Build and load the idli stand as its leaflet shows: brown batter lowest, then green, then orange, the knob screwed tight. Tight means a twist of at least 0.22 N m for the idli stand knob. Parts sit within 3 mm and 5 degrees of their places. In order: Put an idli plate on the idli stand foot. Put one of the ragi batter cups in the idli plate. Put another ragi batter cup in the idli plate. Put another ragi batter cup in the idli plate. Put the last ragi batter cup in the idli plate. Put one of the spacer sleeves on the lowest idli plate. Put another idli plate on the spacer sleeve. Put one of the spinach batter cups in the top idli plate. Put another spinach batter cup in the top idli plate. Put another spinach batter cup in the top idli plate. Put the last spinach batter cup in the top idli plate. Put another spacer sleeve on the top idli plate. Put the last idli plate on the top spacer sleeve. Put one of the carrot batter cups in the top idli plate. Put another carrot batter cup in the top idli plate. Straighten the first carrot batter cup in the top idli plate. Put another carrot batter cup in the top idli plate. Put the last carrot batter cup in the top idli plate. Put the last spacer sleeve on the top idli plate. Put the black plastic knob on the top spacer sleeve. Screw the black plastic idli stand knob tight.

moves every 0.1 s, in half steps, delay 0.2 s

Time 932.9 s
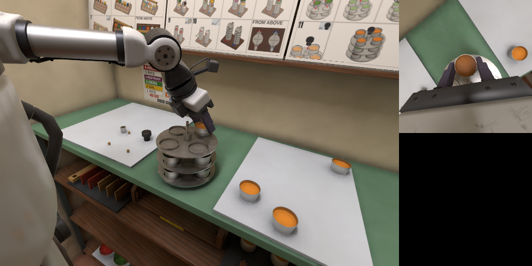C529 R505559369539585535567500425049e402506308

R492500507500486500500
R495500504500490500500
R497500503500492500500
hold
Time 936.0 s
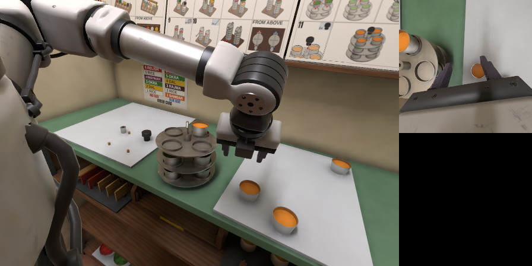C529 R530566342513584552597501476066e437499333

R504524494
R501508497
hold
hold
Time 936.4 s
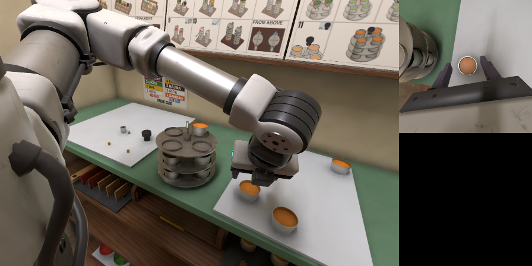C529 R534575336507585553599501485066e449501338

hold
R500516500
R501530497
R502534499
R500530500
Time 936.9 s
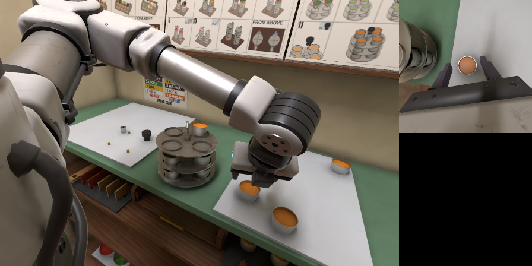C529 R534576336508585552599501485066e449502339

R500520500
R500510500
R500504500
hold
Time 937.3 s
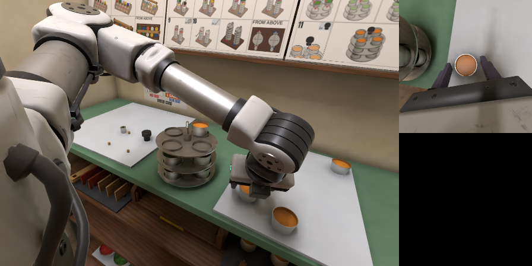C529 R534583336508585553599501485066e451506340

hold
R500500500499500498474
hold
hold
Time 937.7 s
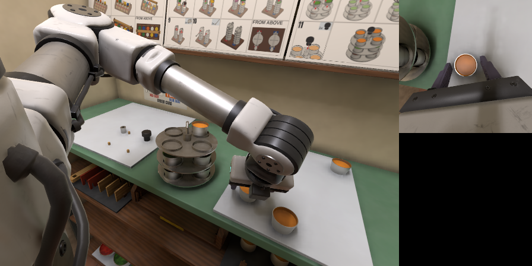C529 R534583336508585552599500485066e451506340

hold
hold
hold
hold
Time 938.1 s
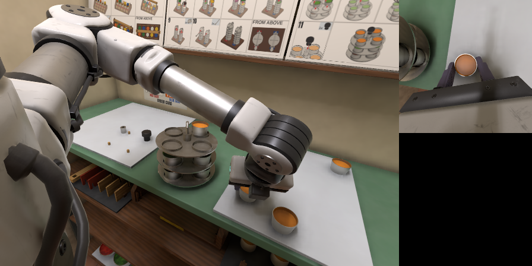C529 R534583336508585552599500485049e451506340

hold
R498478501
R494454502501498502500
R480434510501494502500
R465426521500490500500e445480477
R451422529500486500500e430502477
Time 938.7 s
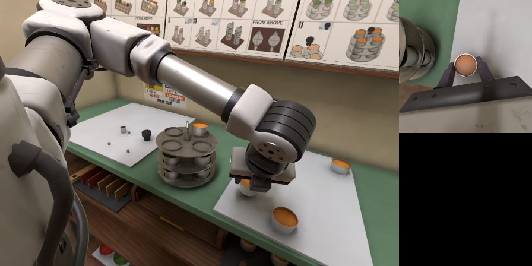C529 R532574337507585553599501486049e447501338

R442424532500484500500e430498470
R435434535500484500500
R429446538503486501500
R425464539503488501500
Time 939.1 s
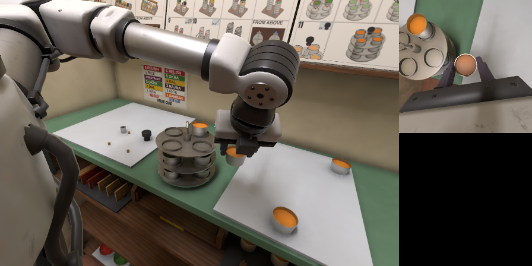C529 R520558344502585553600500497049e431500331

R429482538500488500500
R449500527
R472510516500496500500
R488510507
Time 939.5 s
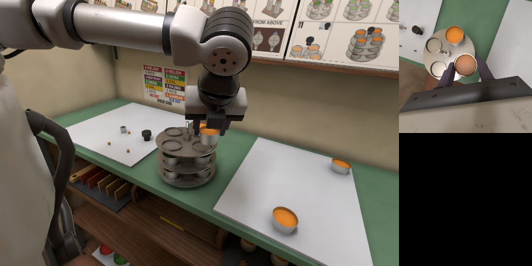C529 R505553351498585553600500505049e417501322

hold
hold
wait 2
R501512497
R503524497
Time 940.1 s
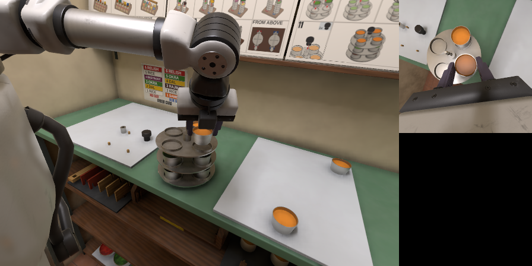C529 R504555352497585553600500506049e416502321

R503520497
R502510499
R501502502
R502500504
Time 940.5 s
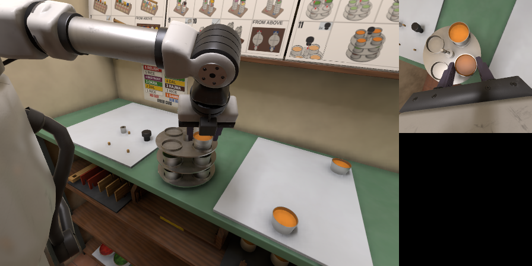C529 R504558351497585553600500506049e416503322

R504500505
hold
R502500504
hold
